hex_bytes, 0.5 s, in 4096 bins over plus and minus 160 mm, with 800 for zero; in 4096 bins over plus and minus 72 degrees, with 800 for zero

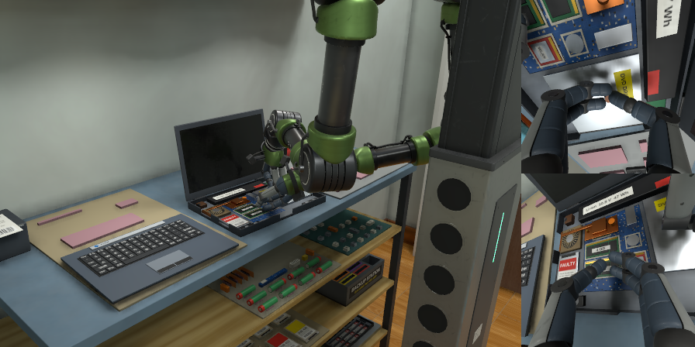R 18 557 1226, -66 66 36, 68 32 66, 3, tips 0 -11 146, 12 9 147, -12 9 146. L 47 571 1345, 2 100 1, -42 0 91, 0, tips 0 9 130, 12 -4 130, -12 -9 131. Base. Camera 1441, 1 36 93, 100 -2 0

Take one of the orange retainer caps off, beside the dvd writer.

800800800800800800DC28008008008008008008008008008027FD81B800800800FA580084A8208007DF7FB800797827800800800
